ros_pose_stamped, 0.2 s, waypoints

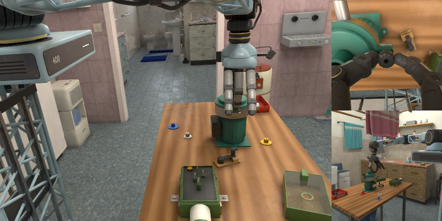R 641 109 188, -1 0 -100, -11 -99 0, 22, tips 0 -25 176, 30 126 155, 0 20 179, -30 126 156. Base. Camera 486 -658 488, -9 92 -39, 100 6 -7
pose: {position: {x: 0.6406, y: 0.1092, z: 0.1877}, orientation: {x: 0.998, y: -0.057, z: -0.003, w: 0.002}}
gripper: {position: 0.0219}
thumb: {thumb_x: 0.0000, thumb_y: -0.0247, thumb_z: 0.1760}
index: {index_x: 0.0303, index_y: 0.1260, index_z: 0.1555}
middle: {middle_x: 0.0000, middle_y: 0.0205, middle_z: 0.1789}
ring: {ring_x: -0.0303, ring_y: 0.1260, ring_z: 0.1557}
base: {forward: 0.0000, left: 0.0000, turn_left: 0.000}

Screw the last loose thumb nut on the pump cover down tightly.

pose: {position: {x: 0.6412, y: 0.1101, z: 0.1880}, orientation: {x: 0.999, y: -0.054, z: -0.002, w: 0.001}}
gripper: {position: 0.0082}
thumb: {thumb_x: 0.0000, thumb_y: -0.0187, thumb_z: 0.1750}
index: {index_x: 0.0303, index_y: 0.1255, index_z: 0.1560}
middle: {middle_x: 0.0000, middle_y: 0.0155, middle_z: 0.1759}
ring: {ring_x: -0.0303, ring_y: 0.1255, ring_z: 0.1562}
